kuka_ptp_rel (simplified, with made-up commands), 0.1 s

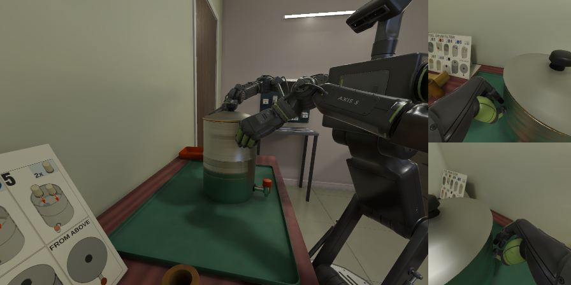R joints 108 70 -119 110 78 -29 66, 522 -249 216, 8 56 -82, 99 -14 0, 6, tips 15 37 124, 24 58 126, 6 57 125, -10 40 66, -22 39 59. L joints 67 30 -69 111 41 -68 94, 510 -27 220, 4 -57 -82, -100 -7 0, 0, tips 15 -36 124, 16 -57 126, 6 -43 74, -10 -40 66, -21 -39 59. Torso joints 470. Base. Camera 766 503 359, -28 -93 -23, -96 28 1

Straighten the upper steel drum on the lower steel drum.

R: GRIP(6.7)
L: GRIP(0.2)
L: SET_thumb({thumb_x 1.5, thumb_y -0.7, thumb_z 0.5})
